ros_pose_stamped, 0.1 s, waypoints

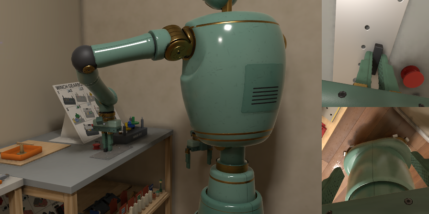R 282 -39 683, 0 0 -100, 0 -100 0, 110. L 308 407 817, 0 -1 -100, 79 61 0, 11. Base. Camera -1004 871 1202, 87 -47 -15, -48 -88 0
right_pose: {position: {x: 0.2825, y: -0.0391, z: 0.6827}, orientation: {x: 1.000, y: 0.000, z: 0.000, w: 0.000}}
right_gripper: {position: 0.1100}
left_pose: {position: {x: 0.3076, y: 0.4069, z: 0.8172}, orientation: {x: 0.440, y: 0.898, z: -0.002, w: 0.002}}
left_gripper: {position: 0.0113}
base: {forward: 0.0000, left: 0.0000, turn_left: 0.000}

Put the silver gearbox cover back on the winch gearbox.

right_pose: {position: {x: 0.2825, y: -0.0390, z: 0.6831}, orientation: {x: 1.000, y: 0.000, z: 0.000, w: 0.000}}
left_pose: {position: {x: 0.3070, y: 0.4078, z: 0.8178}, orientation: {x: 0.440, y: 0.898, z: -0.002, w: -0.001}}
left_gripper: {position: 0.0000}
base: {forward: 0.0003, left: 0.0002, turn_left: 0.000}
